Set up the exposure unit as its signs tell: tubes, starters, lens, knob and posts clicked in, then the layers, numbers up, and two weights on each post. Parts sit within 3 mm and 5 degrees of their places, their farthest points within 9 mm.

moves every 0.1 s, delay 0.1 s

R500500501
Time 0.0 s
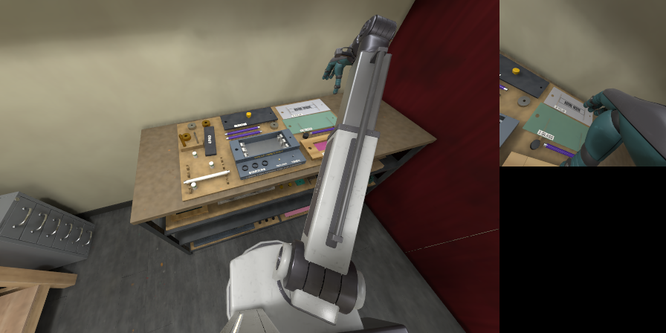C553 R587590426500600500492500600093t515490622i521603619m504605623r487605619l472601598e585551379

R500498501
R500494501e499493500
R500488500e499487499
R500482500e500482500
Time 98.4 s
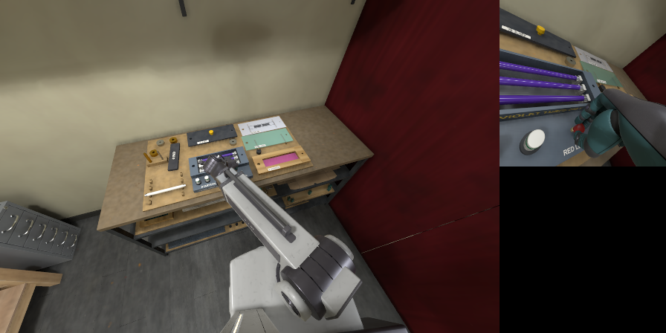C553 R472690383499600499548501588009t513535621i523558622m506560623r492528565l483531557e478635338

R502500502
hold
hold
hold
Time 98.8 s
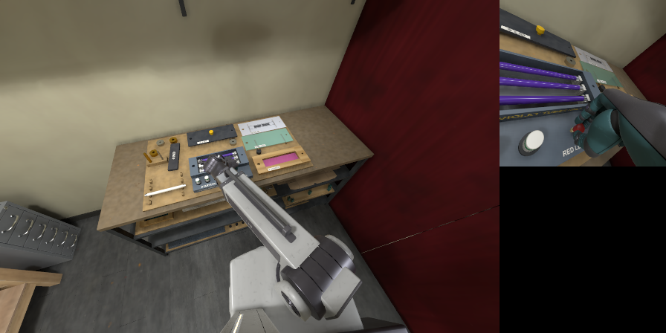C553 R472690383499600499548501588009t514535621i523558622m506560623r492528565l483531557e478635338

R500501502
R499503503
R499506503
R500509502
R501509501
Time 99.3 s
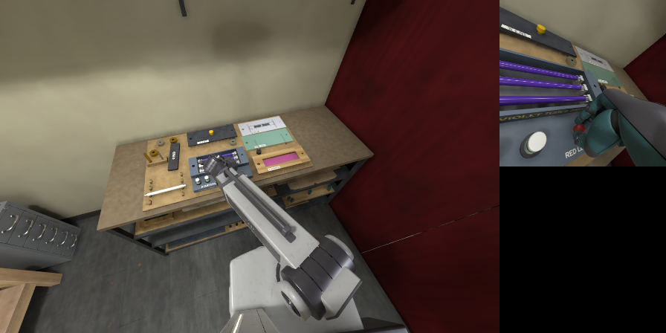C553 R471692384499600499548501588009t514535621i523558622m506560623r492528565l483531557e477636339

R501508501
R501505501
hold
hold
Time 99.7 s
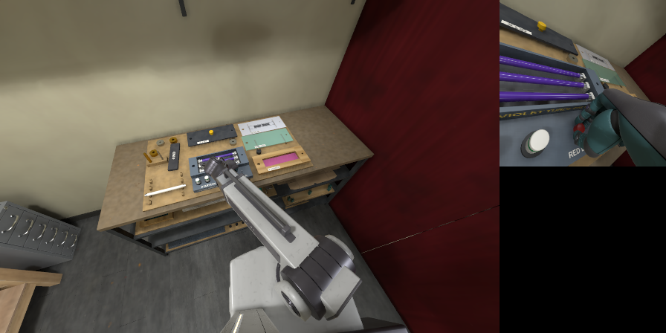C553 R472694384499600499548501588009t514535621i523558622m506560623r492528565l483531557e477638339

Rt501508497i499497499m500495498r500500499l500501500
Rt500499500i500499500m500499500r500500499l500500499
Ri500501500m500501500r499500500l500500501
Rr500500501l500500501
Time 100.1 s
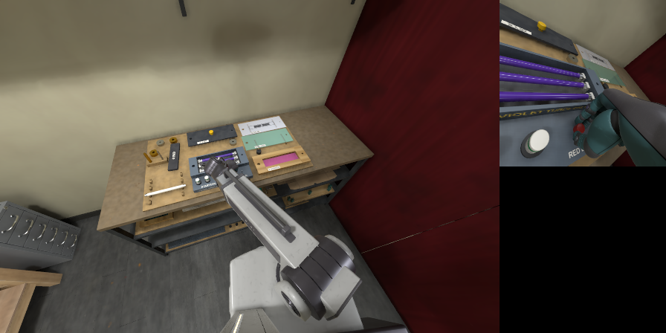C553 R472694384499600499548501588011t514533622i523559622m506561623r492528565l483531556e477638339

Rt500500499i500501501m500502500r500500501l500500501
Rt500499500i500502501
Rt500496500i500506501m500505500
Rt501495500i500509500m500506499r500501505l500500505
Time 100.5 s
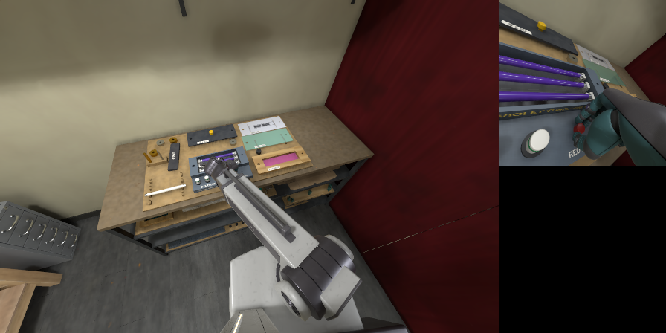C553 R472694384499600499548501588014t514532621i524561623m506563623r492528566l483531557e477639339

Rt501496500i500506500m500504500r499501506l500499507
Rr499500506l500501507
Rr500500505l500501504
Rr500501503l500501503
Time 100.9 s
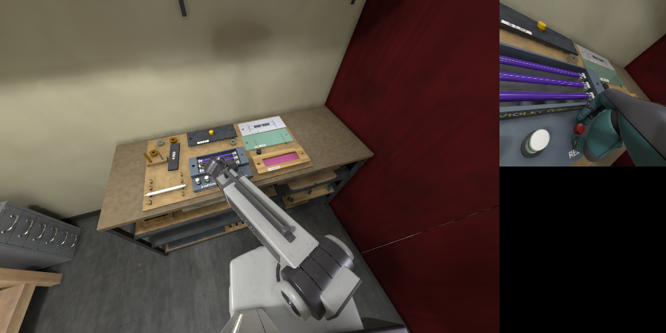C553 R472694384499600499548501588024t515528621i524567623m506568623r492529572l482531564e477639339

R500498501r500501503
R500494501r499502504l500501506
R501492501
R501492501i500499500l500501504
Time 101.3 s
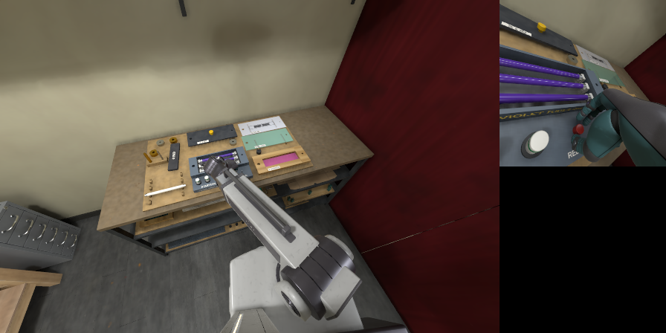C553 R471693384499600499548501588025t515528621i524568623m506567623r491530577l482531568e477638339

R501494501
hold
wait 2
Rt500502500i500498500m500496500
Rt500504500i500497500m500495500
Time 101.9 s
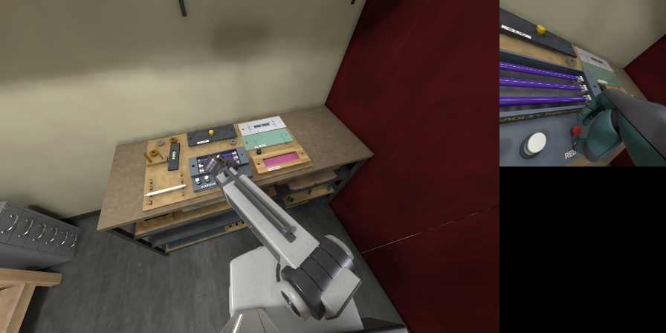C553 R471691384499600499548501588024t515528621i524567623m506567623r491531579l482532570e477636339

Ri500497500m500495500
Rt500504501i500497500m500495500
Rt500503501i500497500m500495500
Rt500504501i500496500m500495500
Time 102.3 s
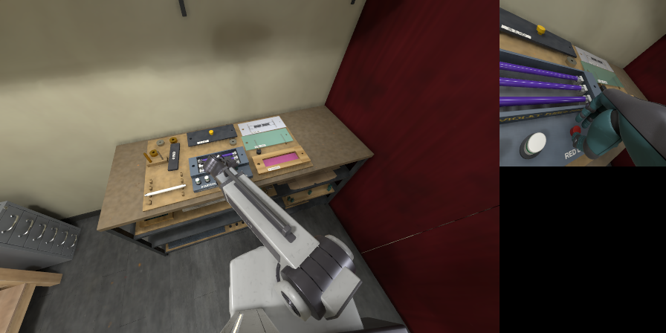C553 R471691384499600499548501588015t515532622i524563623m506561623r491531579l482532570e477636339

Rt500505500m500496500
Rt500505499i500496499
Rt500502499i500499500
Rt501510496i499495499m500495498r500500497l500500499
Rt500501500i500503501m500499500r500500499l500500501
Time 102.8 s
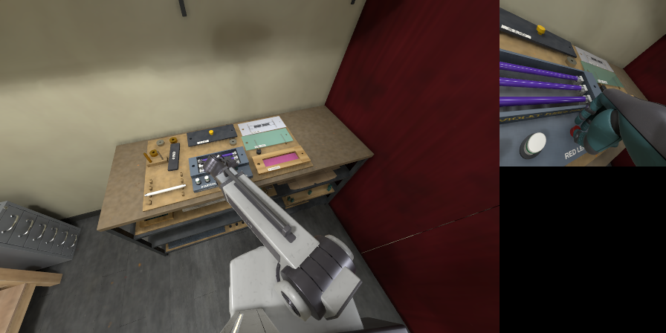C553 R471691384499600499548501588005t515538622i524558622m506556623r491531579l482532570e477636339

Ri500499500
Rt500501500i500498500m500499500
Rt502515493i499490497m499492496r500499496l501500498
R501502500500499499500t500499501i500499500m500501500r500500499l500501501
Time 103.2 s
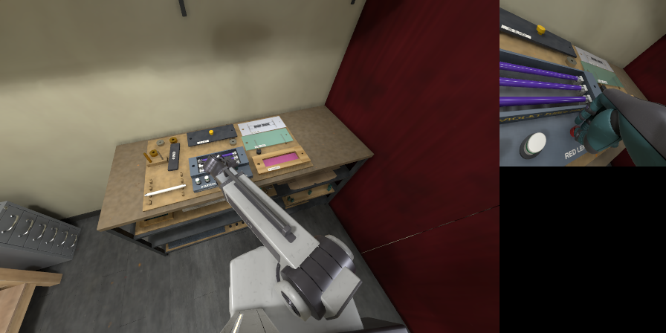C553 R471691384499600499548501588002t515540621i523559622m506555623r491531578l482532570e477636339

R501505499
R501507499r500500501
R501510500
R501514501t499496501m500503502
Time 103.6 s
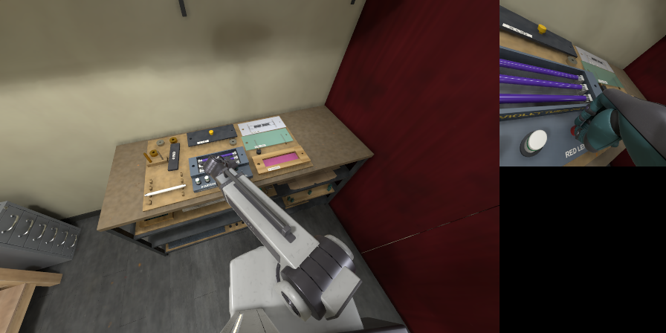C553 R472692383500600500547500588000t516542621i523556622m506554622r491531578l482532570e477637338

R501517501m501504502
R501518501t499495502m501505503
Rt500498501m501506503
Rt501507498i499496499m500501501r500499497l501500499
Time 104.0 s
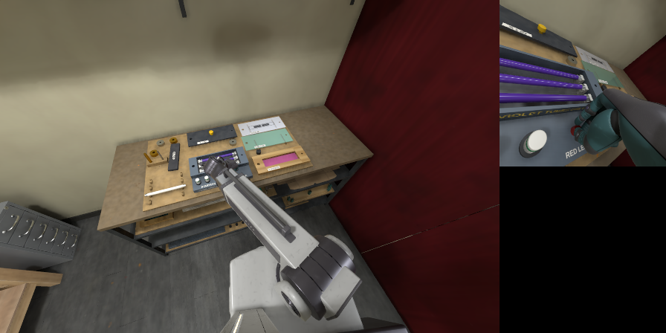C553 R471693384500600500547500588000t515540621i523557622m506552620r491531578l482532570e476638340

R500517500t502516493i498491497m499497499r500499496l501499496
Rt503525487i498487495m499492496l502499496
R501511501t503520490i499492497m500495498l501500498
R501502502t501503498i500504500m501508502r501500500l501500501
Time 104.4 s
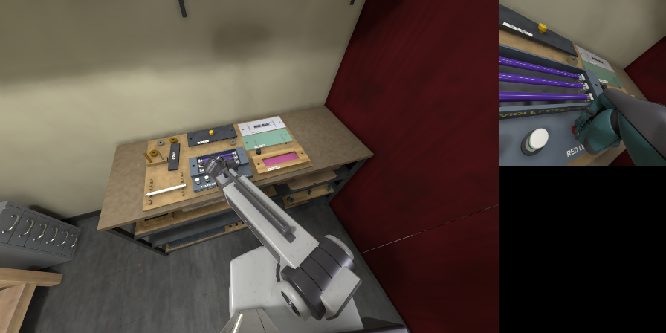C553 R471693384500600499547500588000t515542619i523554621m505550618r491531576l482532567e476638340

R502491502500501500500t500483503i501517503m501522505r500501502l500501502
R504478503500502500500t500476503i501520502m501525505r500501503l500500504
R511476511500505500500t500476503i500518501m500519502l500501502
R523485525500508500500m500509500l500501502
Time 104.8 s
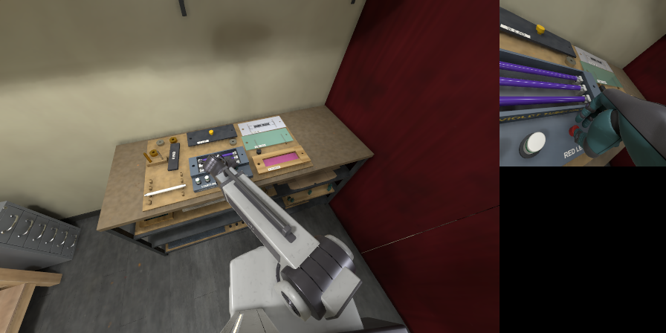C553 R472690384500600499548501588010t515538620i524562623m507563622r492531577l483532568e477634339

R531494535500509500500t500495500i499504500l500501502
R534498539500510500500
R535500540500510500500l500500501
R536501541500510500500
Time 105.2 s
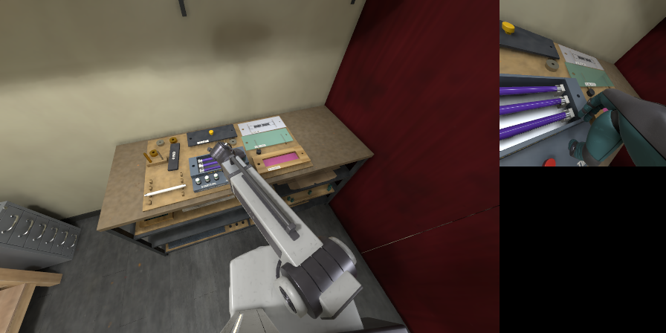C553 R484684397499600499559501581042t515519622i523576623m507576622r491532579l482533570e483630352

R535501540501510499500
R535501540501510499500
R535501540501509500500
R536500540501509500500
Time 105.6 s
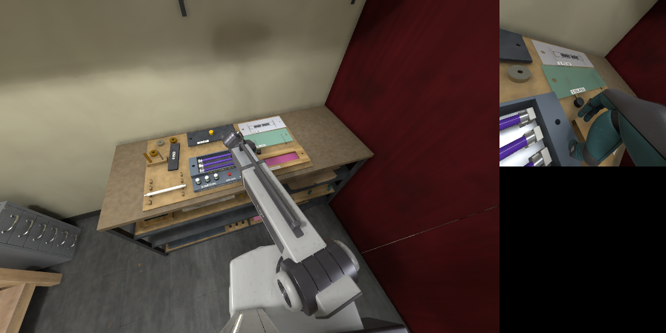C553 R499685414499600499571501571042t515519622i523576623m507576622r491532579l482532570e492631369

R534506538500510499500
R530516534500511499500
R522522526501510500500
R512523514501508500500
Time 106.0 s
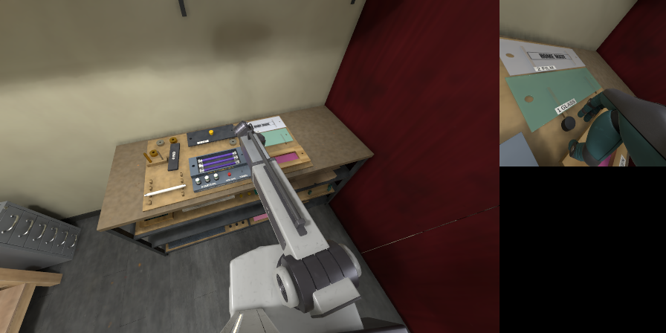C553 R513688430499600499580501559042t515519622i523576623m507576622r491532579l482532570e500634387

R504517504
R501508500500502499500
hold
R501500500500500500500
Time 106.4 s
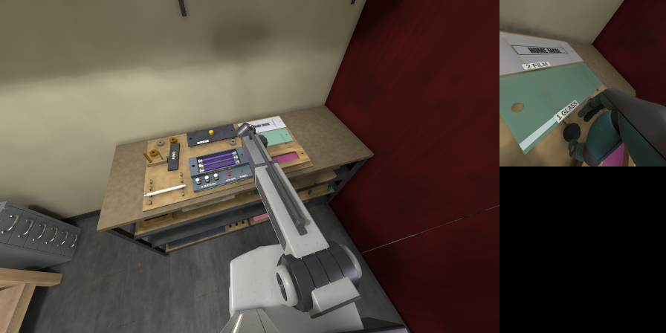C553 R516695433500600499585501553042t515519622i523576623m507576622r491532579l482532570e501640392

hold
R500504501
R500513500
R500517500500500501500
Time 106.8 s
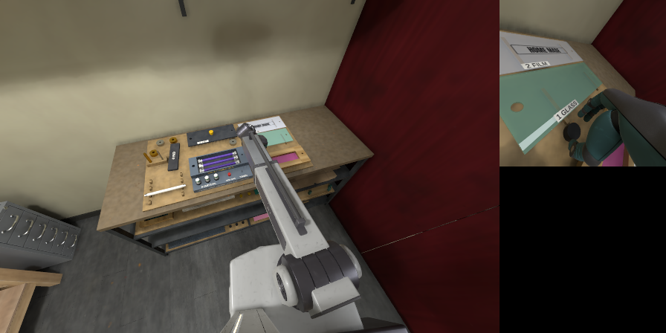C553 R516695433500600499585501553042t515519622i523576623m507576622r491532579l482532570e501641392

R501514500
R501510501
hold
hold
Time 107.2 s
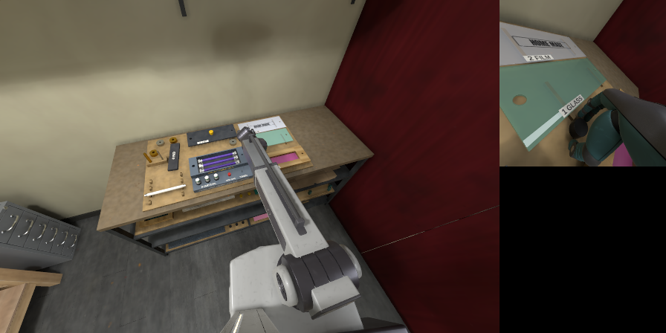C553 R516701433499600499585501553042t515519622i523576623m507576622r491532579l482532570e501646392

hold
R501500500
hold
R501500499
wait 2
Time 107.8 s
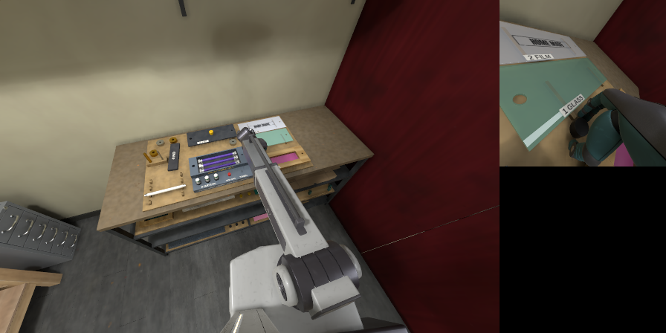C553 R516702433499600499585501553042t515519622i523576623m507576622r491532579l482532570e501646392

hold
Rt500503500i500496500m500497500
Rt500507500i500493500m500494500
Rt500510500i500494500m500491500
Rt500506500i500494500m500496500
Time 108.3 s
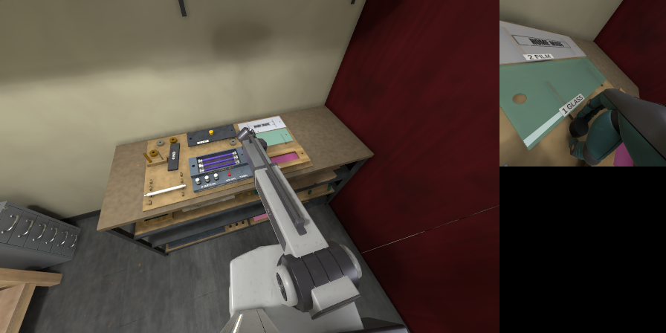C553 R516702432499600499585501553034t515523622i523571623m507572622r491532579l482532570e501646391

Ri500495500m500496500
Rt500502499i500497499m500499499r500500499
Rt501511497i500494499m499494499r500499496l501499498
Rt502520493i499491498m499491497l501499496
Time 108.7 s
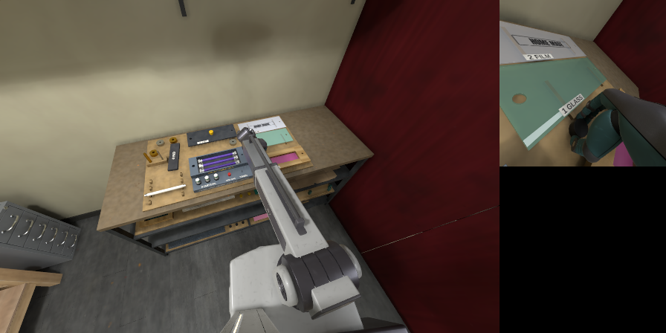C553 R516702432499600499585501553028t515526622i523568623m507569623r491532579l482532570e501646392

Rt502518494r500499496l502499496
Rt501515496r500499496l502499496
Rt501514496r500499496l502500496
Rm500493498r500499496l501499496
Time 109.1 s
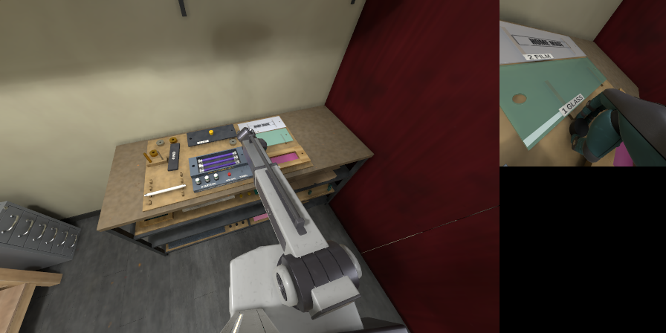C553 R516702432499600499585501553025t515528621i523568623m506567622r492530574l483531565e501646392

Rr500499496l501499496
R500496501r500499496l500499496
R500489501500499500500
R501484500500495500500r500499496
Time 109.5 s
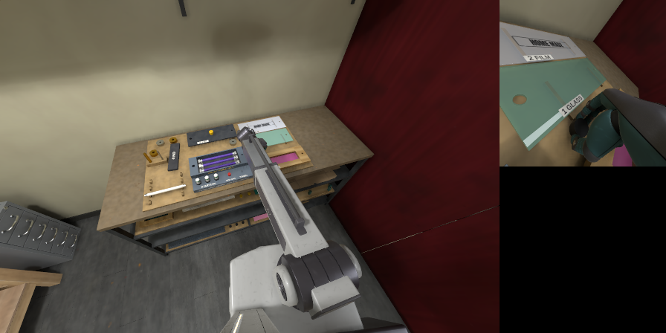C553 R515700433499600499585501553025t515528622i523567623m506567622r492529570l484530560e501645392

R501483499500489500500r500499496l500501498
R500484498500484500500
R498485496500481500500r500500496
R497486494500481500500
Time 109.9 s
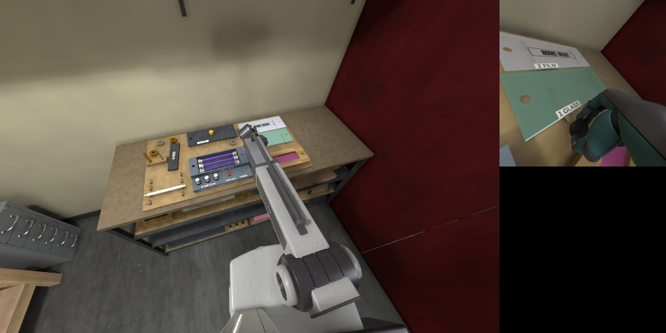C553 R515693432499600499574501568025t515528622i523567623m506567622r492528567l483531557e504639388

R496488492500481500500
R495490491500481500500
R494491489500481501500r500500497
R493492487500481501500
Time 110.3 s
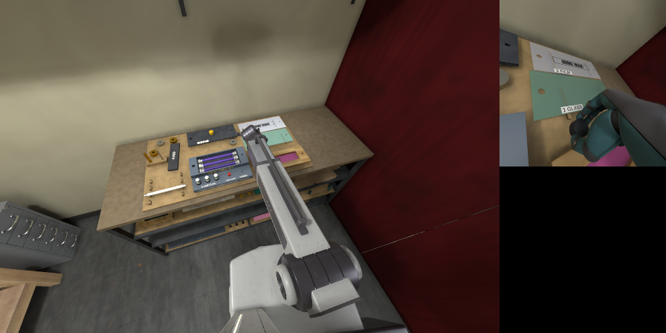C553 R513689429500600499554501584025t515528622i524567623m506567622r492528566l483531557e508635380

R493494485500481500500
R492496485500482500500
R491497484500481501500
R491496483500481501500t501516495i499491498m500492497
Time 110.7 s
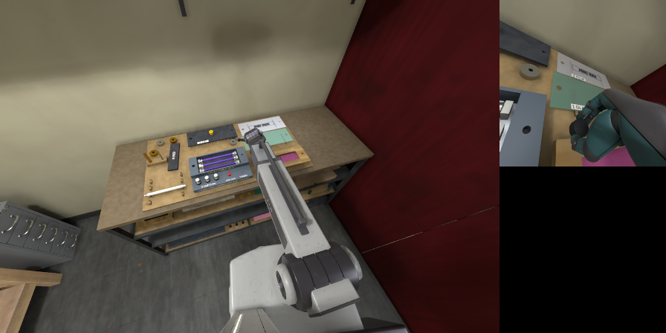C553 R509686422500600499525501597025t515528622i524567623m506567622r492528564l483531557e511632371

R491496483500481500500t501518494i499490498m500491497
R491496484499481500500t501516495i499491498m500492497
R491497484499481501500t501518494i499490498
R491497484500481501500t502520493i498489498m500490497
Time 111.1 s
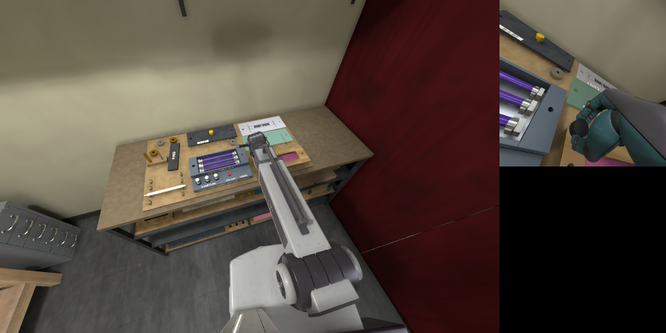C553 R505684414501600499496501600024t515528621i524567623m506567622r492528564l483531557e515630364

R491496484500481501500t502521492
R491496484500481500500i498489497
R492496484499481500500m499490496
R492496484499481501500
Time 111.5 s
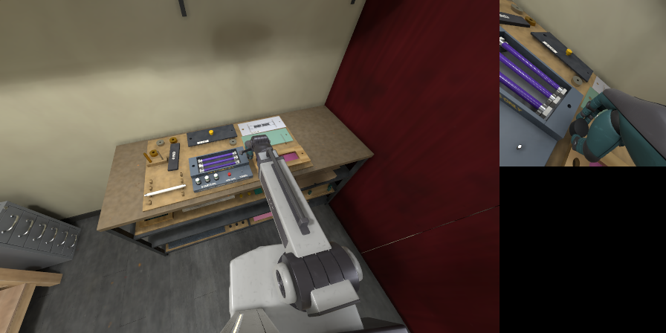C553 R500682407501600499468501595024t515528621i523567623m507567623r492528564l483531557e518629358

R491496484500481501500
R491496483500481500500
R491496484499481500500
R491498484499481500500
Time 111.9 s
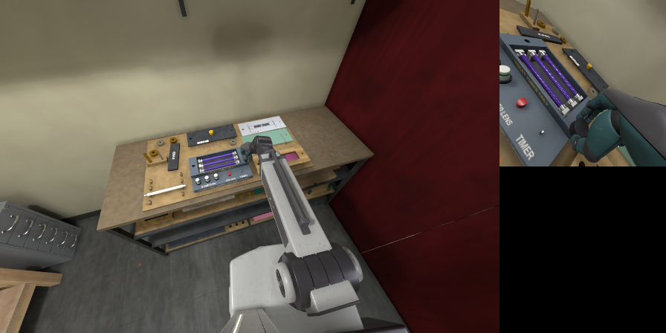C553 R496680399501600500443501582024t515528621i523567623m506567622r492528564l483531557e520628355

R492499486499481501500
R493501487499481501500
R494503489499481500500
R495506491500481500500
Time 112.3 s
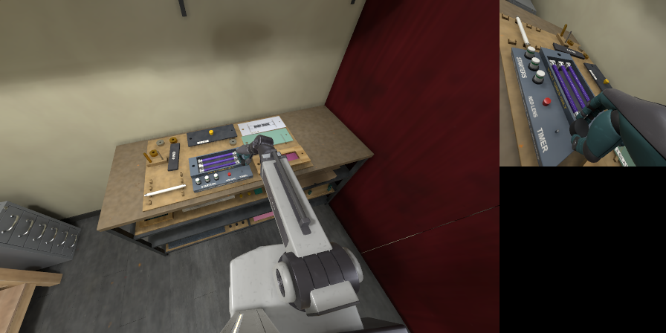C553 R492680393501600499422501562024t515528621i523567623m506567622r492528564l483531557e521627354

R496508492500481501500
R497511494499482501500
R498513497499482500500t502519494i499490498m500491497
R499513498500484500500t501514496i499492499m500493498
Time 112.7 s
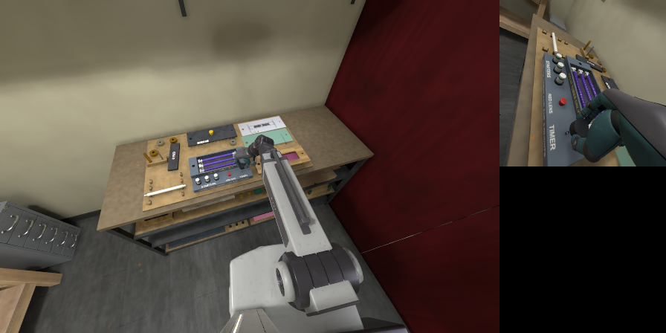C553 R491683390501600500409501541024t515528621i523567623m506567622r492528564l483531557e522630358

R500511499500488500500
R501507500499492500500
hold
hold
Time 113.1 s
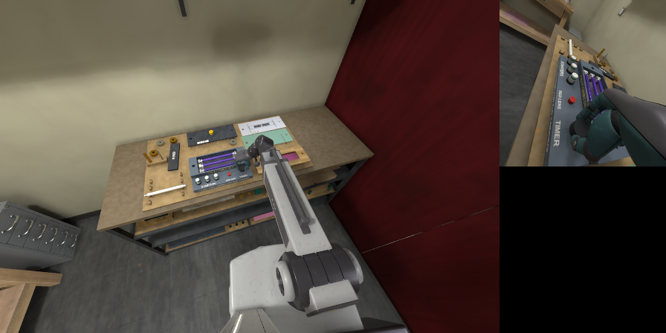C553 R490688389501600500403501523025t515527622i523567623m506567623r492528564l483531557e522634362

R500500501
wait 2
R500502501499500499500
R499504502498500498500
R499507502
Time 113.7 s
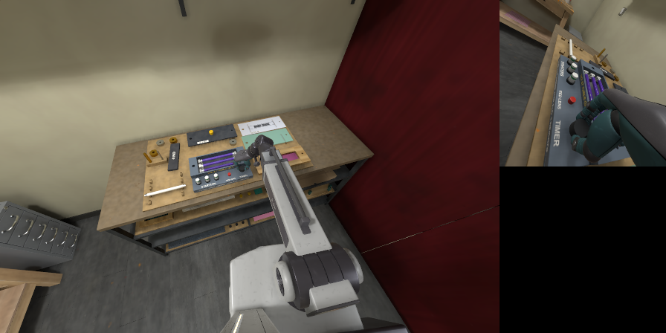C553 R490688389501600499403501523025t515527622i523567623m506567623r492528564l483531557e521634363

R500510501
R501511501
R501510501
R500507501t502516495m500494498
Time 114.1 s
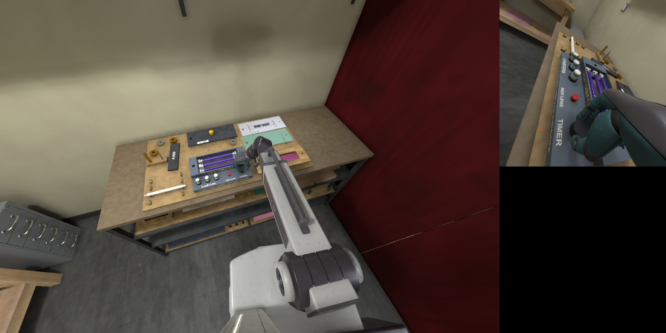C553 R490692389503600497403503523025t515527622i523567623m506567622r492528564l483531557e521637364

hold
Rt502517495i499492498m500493498
Rt502519494i499491498m500492497
Rt502515495i499493498m500494497
Rt501505499i500498500m500498500r500500499l501500500
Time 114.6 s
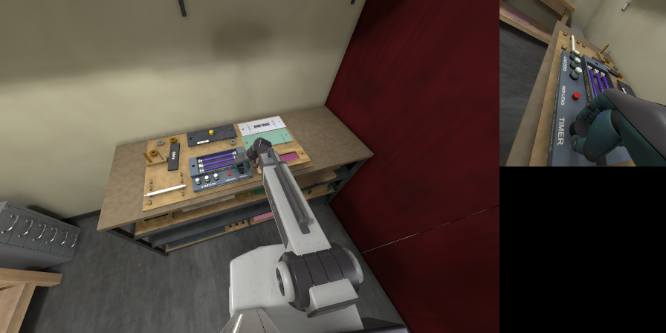C553 R490694389503600498403503523024t515527622i523566623m506567622r492528564l483531557e520638364

Rt500499500i500501500m500501500r500500499l500500499
Rr499500500l500500501
Rt500499500i500501500m500501500r499500500l500500501
Ri500501500m500501500r500500501l500500501
Rt500498500i500503500m500503500r501500500
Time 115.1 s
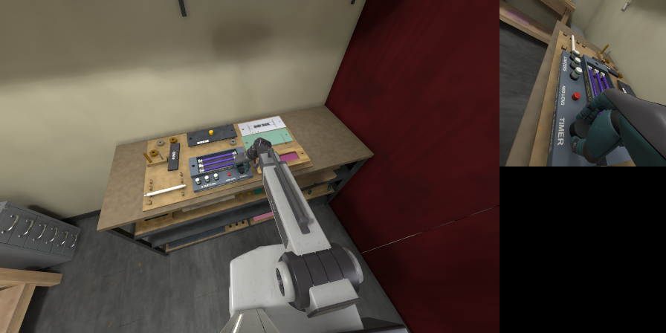C553 R490694389503600498403503523028t514525622i523568623m506568623r492528564l483531556e520638364

Rt500495500i500507500m500506500r500500503l500500502
Rt501495500i500506500m500505500r500501506l500500508
Rt501497500l500500506
Rt501500500i500501500r499502509l500501509
Rt500501500r499502506l500501505
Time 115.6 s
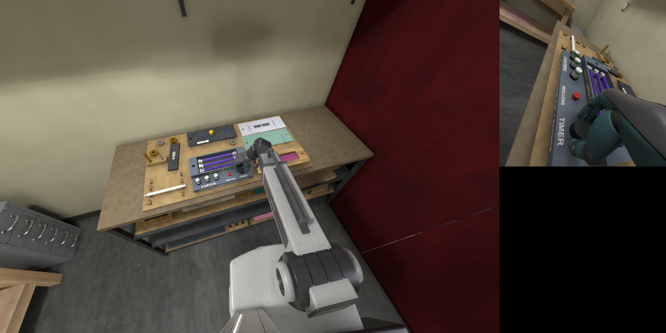C553 R490694389503600498403503523039t515520622i523574623m506574623r492529570l483531562e521638364

R501499501r499502505l500501505
R501495501
R501491500r500501502l500501502
R501489500r500500501l500501502
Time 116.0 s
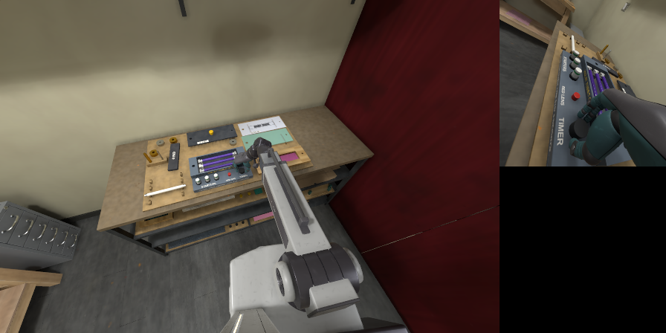C553 R490693389503600498403503523038t515521622i523574623m506574623r491531577l482532568e521637364

R501490501l500501502
R501494501
hold
Rl500500501
